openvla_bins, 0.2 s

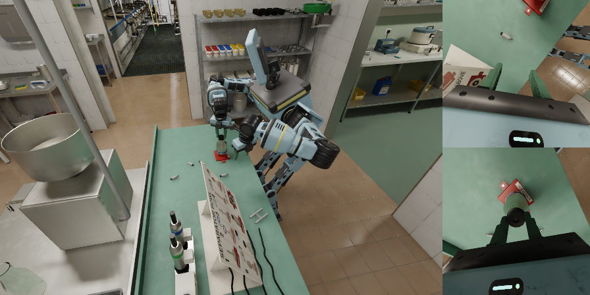R 0 -68 1248, 2 78 62, 95 18 -26, 34. L 97 37 1038, -10 63 77, 85 -35 40, 58. Base. Camera 875, -2 -78 -62

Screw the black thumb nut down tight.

128 128 128 131 199 184 57 128 128 128 128 128 128 133 128 128 128
